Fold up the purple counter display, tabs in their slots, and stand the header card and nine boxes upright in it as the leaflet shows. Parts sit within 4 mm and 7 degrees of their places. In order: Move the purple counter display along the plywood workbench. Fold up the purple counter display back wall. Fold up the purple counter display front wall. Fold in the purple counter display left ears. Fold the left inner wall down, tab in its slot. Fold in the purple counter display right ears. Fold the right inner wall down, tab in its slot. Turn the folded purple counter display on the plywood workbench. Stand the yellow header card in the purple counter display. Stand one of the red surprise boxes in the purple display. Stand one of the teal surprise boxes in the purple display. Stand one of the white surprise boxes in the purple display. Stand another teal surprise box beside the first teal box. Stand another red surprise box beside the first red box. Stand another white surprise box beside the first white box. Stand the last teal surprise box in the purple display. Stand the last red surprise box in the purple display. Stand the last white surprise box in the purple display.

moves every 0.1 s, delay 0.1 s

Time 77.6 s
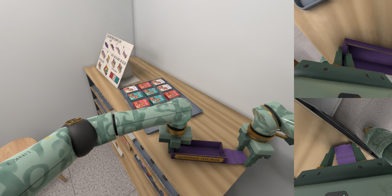C537 R594627326506600499490500400053e625562263 L526627332500600500599500489008e457572308 E507536

R488477501499500489500
R483478501499499493500
R479480501
R476484501
R476490501
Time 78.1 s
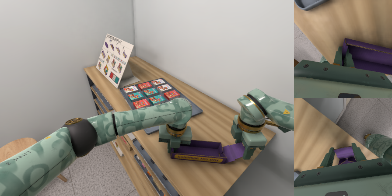C537 R588616327522598498490500400053e620555271 L526627333499600500599501489008e458572308 E507536

R477495501
R479498501
R487500500
hold
hold
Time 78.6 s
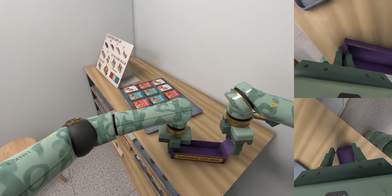C537 R578612328521598498491500400053e616554277 L526627333499600500599501489008e458572308 E507536

hold
hold
R499503499500500501517
R499502499
R500498499
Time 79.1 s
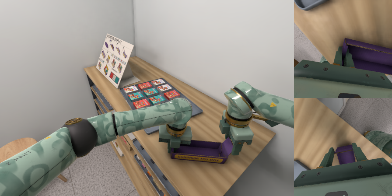C537 R578613328521598498490500400069e616554277 L526627332500600500599500489008e458572308 E507536

R502492500500497501500
R511493500502484504500
R521498499503469508495
R525502498504460510500
R524503499505456512492
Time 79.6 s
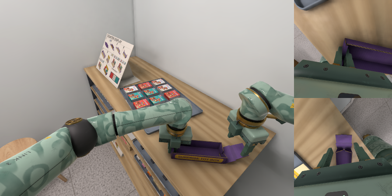C537 R584611328512599506521503402065e621553271 L526627332500600500599500489008e458572308 E507536

R521504499505455512500
R520504499505455512491
R520505498504455512500
R520507496504455512494
R522510496505457512500
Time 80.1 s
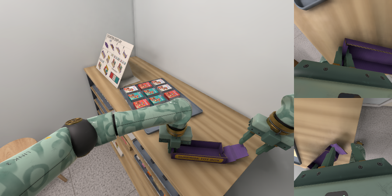C537 R595614327481598511583522449042e631554255 L526627332500600500599500489008e458572308 E507536

R522511496505461511500
R514507497503475506500
hold
hold
R500499499500500500500
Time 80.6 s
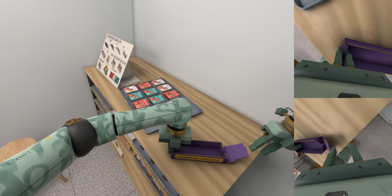C537 R602617326466594503594534491042e632555253 L526627332500600500599500489008e458572308 E507536

hold
hold
R498510500500500502500
R496518500500500503500
R487512501
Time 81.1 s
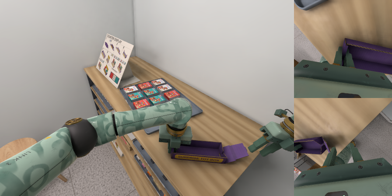C537 R602620326464593503593536492042e632556253 L526627332500600500599500489008e458572308 E507536

R478498502501500499500
R474488502501500497500
R474484502500500497500
R474486502499500498500
R473489502500500498500
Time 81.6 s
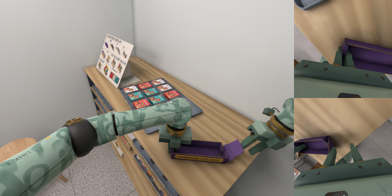C537 R590617327466594503594534492042e630557256 L526627332500600500599500489008e458572308 E507536

R473495501500500498500
R475499502500500498500
R477503502
R481506501
R486508500500500499500e495501508
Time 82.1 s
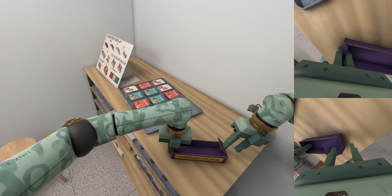C537 R577616328469595503595531491042e627557261 L526627332500600500599500489008e458572308 E507536

R491509500499500497497
R494509501499500494500
R496511501499500490497
R496512501499500488500
R496512500499500487500
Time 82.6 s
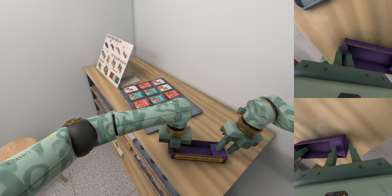C537 R573622328480598502598520491036e624558266 L526627332500600500599500489008e458572308 E507536

R497512500499500486500
R498511500499500486496
R499509500500500491500
R500507499500500496493
R502504498
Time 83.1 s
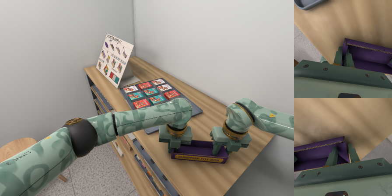C537 R572627328500600501600500491025e618557274 L527627332500600500599500489008e458572308 E507536

R504501499500500500493
R506500499
R507500498499500499490
R508499498
R507500499500500499500
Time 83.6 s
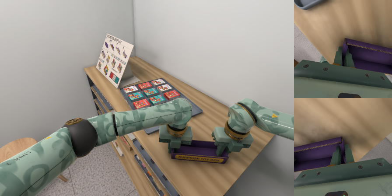C537 R574627328499600500600501491013e619557273 L527627332500600500599500489008e458572308 E507536

R508500499
R508500499
hold
hold
R500499500500500500500 L500499500500500500500
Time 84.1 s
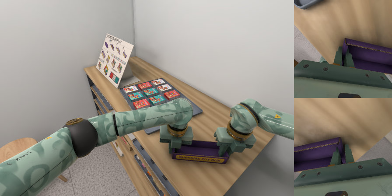C537 R575627328500600500600500491014e619557272 L527627332500600500599500489008e458572308 E507536

hold
hold
R500500499 L499500499
hold
hold
R502501500
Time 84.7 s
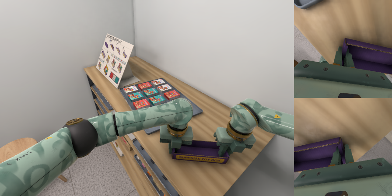C537 R575627328499600500600501491013e619557272 L527627332500600500599500489008e458572308 E507536

R504504500500500499503
R501504500
R495502500
R493501500
hold
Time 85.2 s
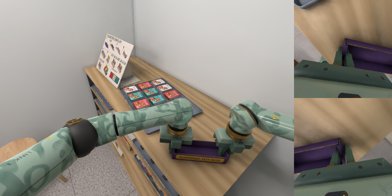C537 R575628328500600500600500491016e619558273 L527627332500600500599500489008e458572308 E507536

hold
hold
R500499500500500500492 L500499500500500500522
hold
hold
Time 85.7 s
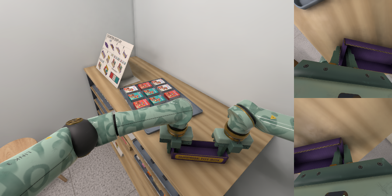C537 R574628328500600500600500491008e618558273 L527627332500600500599500489029e458572308 E507536

L500500499
L500496499
L500486499
L500475500
L500469499
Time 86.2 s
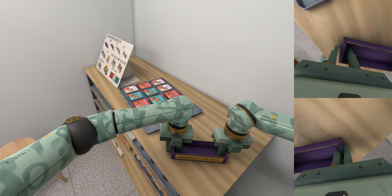C537 R574628328500600500600500491008e618558273 L527623332500600500599500489030e458571308 E507536

L500468499
L500473500
R499499499500502500500 L500479500
R497500497500506500500 L500489499
R495500495500511500500
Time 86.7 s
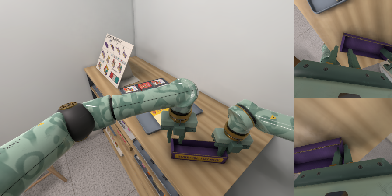C537 R574628328500600500599500489008e618558273 L527610332500600500599500489030e457562311 E507536

R494499494500513500500
R494499494500514500500
R494499493500515500500
R493500493500516500500
R493500493500516500500
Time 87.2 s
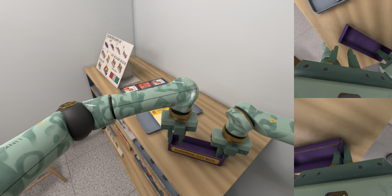C537 R571628325500600500593500464008e619559272 L527610332500600500599500489030e457561311 E507536

R492499493500516500500
R492499492500516500500
R493500492500516500500
R493500492500517500500
R493500493500517500500
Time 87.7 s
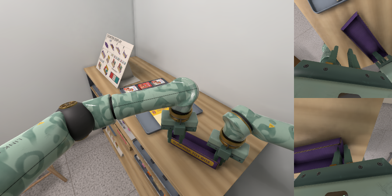C537 R567628321500600500578500438008e618562272 L527610332500600500599500489030e457561311 E507536

R492500493500517500500
R493500493500516500500
R493499493500516500500
R493500493500515500500
R494500493500514500500
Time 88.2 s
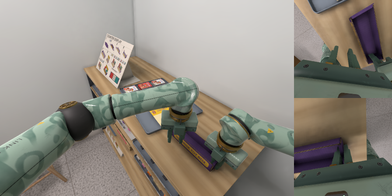C537 R563628318500600500556500417008e618564271 L527610332500600500599500489030e457561311 E507536

R494499494500514500500
R494500494500514500500
R495500495500511500500
R497500497500506500500
hold
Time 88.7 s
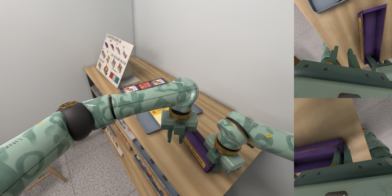C537 R560628315500600500535500406008e617567271 L527610332500600500599500489030e457561311 E507536

hold
hold
E511503
E533510
E554516
E561518
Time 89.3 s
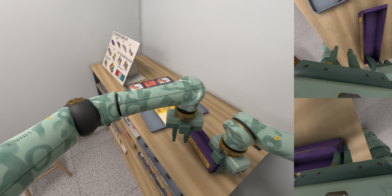C538 R566628311500600500528500404008e620567263 L534609330500600500598500482030e463561314 E511538

E546514
hold
hold
hold
hold
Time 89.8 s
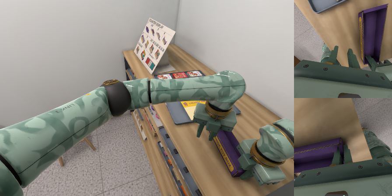C541 R580627297500600500509500400008e624565240 L552608322500600500593500464030e479560321 E522541

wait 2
R500499499500500500522 L489499503497499498500
R500497499 L476498506494498496497
R499487500 L462497509492496494500
R500474500 L454497511491494494500e445512514
R509465497 L447496514492492493500e435513510
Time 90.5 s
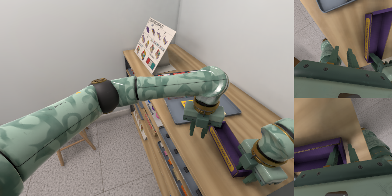C541 R580625297500600500509500400030e624564240 L543608325506600493594492467027e468562325 E522541

R522464494500500500509 L442496517495490492496e428511505
R541473490 L439496518498488491500e424509498
R556484486 L439497519500487490500e424508490
R558490485 L440496519501487490500e426506482
R551490487 L440496519501488489500
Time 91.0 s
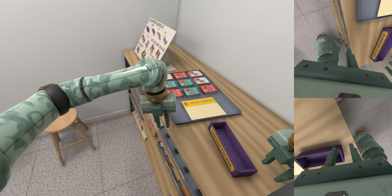C541 R596610293500600500509500400039e631555229 L514606334524596489596474486023e430568326 E522541

R541492490 L439496519499488489500
R528495493 L440496518498489491497
R516497496 L439495519499490493500
L440496519501492496500
L444496517503495499500
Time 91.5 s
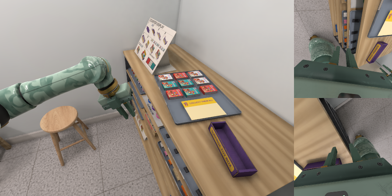C541 R615607289500600500509500400039e633551219 L482604344543590495590457506020e396565310 E522541

L451497515504497501500
L462498512504499502500
L473498509503500503500
L485499505502500502500
R500500500
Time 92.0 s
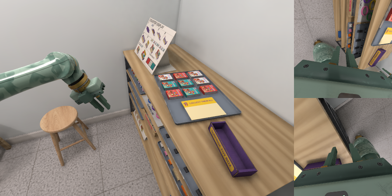C541 R615607289500600500509500400039e633551219 L459603352542590503590457508020e383556300 E522541

hold
hold
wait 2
B500503496
B500507490
B501513482
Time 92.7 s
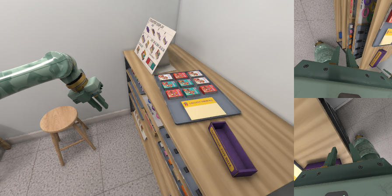C541 R615607289500600500509500400039e633551219 L458602352542591504590458508020e382555299 E522541

B502518475
L499500500 B502523468
B502528461
B503533454
B504538448
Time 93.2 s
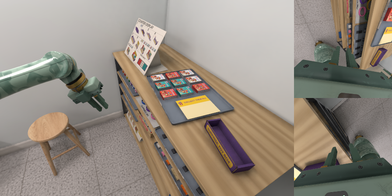C541 R615607289500600500509500400039e633551219 L457603352542591504590458508020e382555299 E522541

B504542443
B504547436
B505550432
B506553427
B507556423
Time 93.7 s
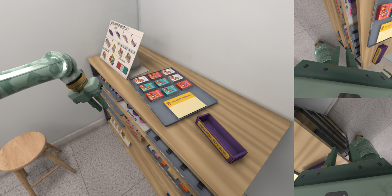C541 R615607289500600500509500400039e633551219 L458602352542591504590458508020e382555300 E522541

B507557421
B507559418
B508561416
B508562415
B508561415
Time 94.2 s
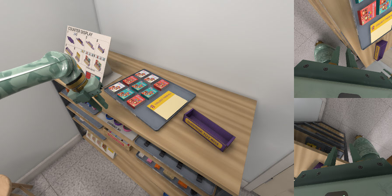C541 R615607289500600500509500400039e633551219 L458602352542591504590458508020e382555300 E522541

B508563413
B507561416
B507560417
B508559418
B507558421
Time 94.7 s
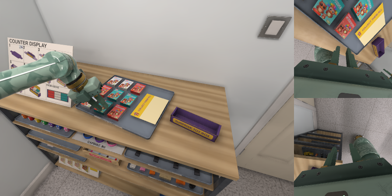C541 R616607289500600500509500400039e634551219 L458603352542591504590458508020e382555299 E522541

B506555424
B506552428
B506549432
B505546437
B504542443
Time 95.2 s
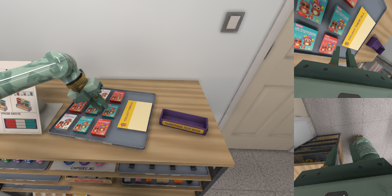C541 R615607289500600500509500400039e633551219 L458603352542591504590458508020e382555299 E522541

B503536450
B503532456
B503528462
B502523469
B501517476
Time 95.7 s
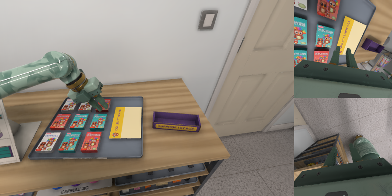C541 R615607289500600500509500400039e633551219 L458603352542591504590458508020e382555299 E522541

B501512483
B500506491
hold
hold
hold
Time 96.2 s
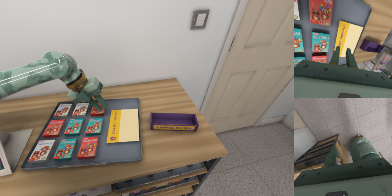C541 R615607289500600500509500400039e633551219 L458603352542591504590458508020e382555299 E522541

hold
L502508502
L504515503
L505518503500501500500
L504516503
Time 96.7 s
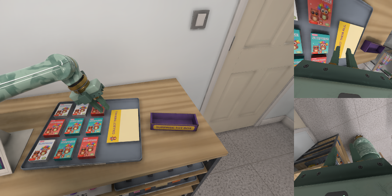C541 R615607289500600500509500400039e633551219 L459606353542591504590458508020e383557300 E522541

L502509501
hold
L500500500
hold
L500501499
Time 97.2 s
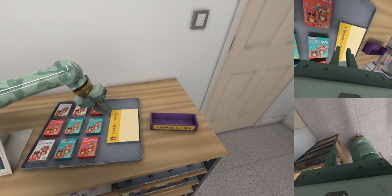C541 R615607289500600500509500400039e633551219 L460610354542591503590458507020e384559301 E522541

L501509497
L502519495
L502524494
L501523495
L501520497
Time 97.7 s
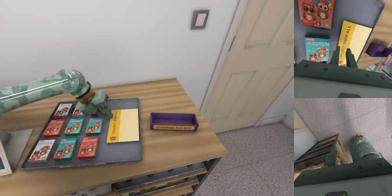C541 R615607289500600500509500400039e633551219 L460618352542591503590458507020e384561300 E522541

L500517498
L500511499
L500505500
L503501500
L505500500
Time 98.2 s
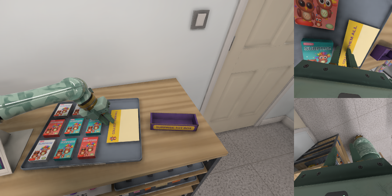C541 R615607289500600500509500400039e633551219 L461625351542591503590458507020e385564300 E522541

L507499500
L507499500500500499500
L505498500500501493500
L502497500501501487500
L499495500502500484500
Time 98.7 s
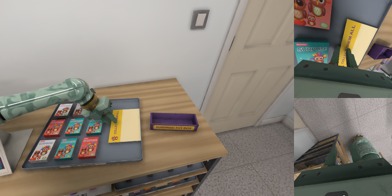C541 R615607289500600500509500400039e633551219 L464625351548588503587452506020e386565300 E522541

L499494500502500484500
L501492500501500486500
L502489500501500489500
L505484500
L508482500500500498493
